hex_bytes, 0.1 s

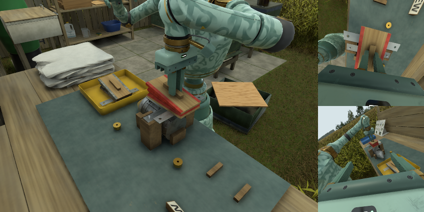R -164 161 976, 39 21 -90, -92 13 -37, 110. L 47 305 478, 1 100 -3, -76 -1 -65, 15. Base. Camera 1397, 0 61 79, 100 0 0

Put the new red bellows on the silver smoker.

8008008008008008000007D2801811800800800F13800800800
